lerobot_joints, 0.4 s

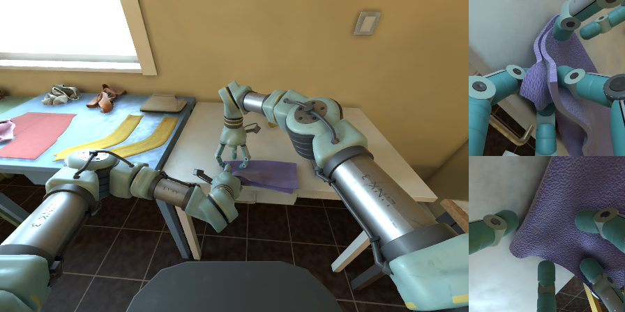R joints 97 -6 -119 37 -89 99 13, 612 3 833, -10 1 -99, -99 10 10, 56, tips 0 -36 146, 31 18 147, -31 18 146. L joints 79 18 -107 121 49 -114 -37, 547 18 821, 86 -9 -50, 50 -5 86, 9, tips 0 15 145, 9 -6 143, -10 -7 144. Torso joints 262. Base. Head 0 41. Camera 111 1 1305, 75 0 -66, 0 -100 0
{"right_j1.pos": 96.6, "right_j2.pos": -6.3, "right_j3.pos": -118.8, "right_j4.pos": 37.0, "right_j5.pos": -88.5, "right_j6.pos": 98.9, "right_j7.pos": 13.3, "right_grip.pos": 39, "right_thumb_x.pos": 0.0, "right_thumb_y.pos": -35.8, "right_thumb_z.pos": 146.4, "right_index_x.pos": 31.1, "right_index_y.pos": 18.0, "right_index_z.pos": 146.9, "right_middle_x.pos": -31.4, "right_middle_y.pos": 17.7, "right_middle_z.pos": 146.4, "left_j1.pos": 78.7, "left_j2.pos": 18.4, "left_j3.pos": -107.0, "left_j4.pos": 120.8, "left_j5.pos": 48.7, "left_j6.pos": -113.8, "left_j7.pos": -37.2, "left_grip.pos": 7, "left_thumb_x.pos": 0.0, "left_thumb_y.pos": 14.7, "left_thumb_z.pos": 145.2, "left_index_x.pos": 9.4, "left_index_y.pos": -5.9, "left_index_z.pos": 143.4, "left_middle_x.pos": -10.0, "left_middle_y.pos": -7.0, "left_middle_z.pos": 143.9, "t1.pos": 261.5, "forward.pos": 0.0, "left.pos": 0.0, "turn_left.pos": 0.0, "pan.pos": -0.1, "tilt.pos": 41.2}

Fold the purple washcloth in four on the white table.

{"right_j1.pos": 95.5, "right_j2.pos": -6.3, "right_j3.pos": -118.8, "right_j4.pos": 36.9, "right_j5.pos": -88.7, "right_j6.pos": 97.7, "right_j7.pos": 13.9, "right_grip.pos": 40, "right_thumb_x.pos": 0.0, "right_thumb_y.pos": -35.9, "right_thumb_z.pos": 146.3, "right_index_x.pos": 31.4, "right_index_y.pos": 18.1, "right_index_z.pos": 146.9, "right_middle_x.pos": -31.6, "right_middle_y.pos": 17.7, "right_middle_z.pos": 146.4, "left_j1.pos": 78.7, "left_j2.pos": 18.4, "left_j3.pos": -107.0, "left_j4.pos": 120.9, "left_j5.pos": 48.7, "left_j6.pos": -113.8, "left_j7.pos": -37.2, "left_grip.pos": 0, "left_thumb_x.pos": 0.0, "left_thumb_y.pos": 9.2, "left_thumb_z.pos": 142.8, "left_index_x.pos": 5.6, "left_index_y.pos": -3.0, "left_index_z.pos": 141.1, "left_middle_x.pos": -4.3, "left_middle_y.pos": -2.9, "left_middle_z.pos": 140.9, "t1.pos": 261.5, "forward.pos": -0.2, "left.pos": 0.0, "turn_left.pos": 0.0, "pan.pos": -0.1, "tilt.pos": 41.3}
